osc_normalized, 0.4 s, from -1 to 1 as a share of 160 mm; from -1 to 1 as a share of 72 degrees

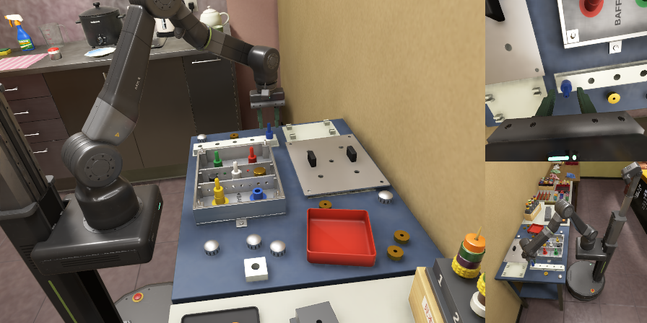R 546 287 74, 0 0 -100, -100 7 0, 42. Base. Camera 438 -750 608, 0 84 -54, 99 -7 -10

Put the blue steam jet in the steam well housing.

[0.002, 0.002, -0.189, -0.002, 0.002, -0.001, 0.96, 0.000, 0.000, 0.000]
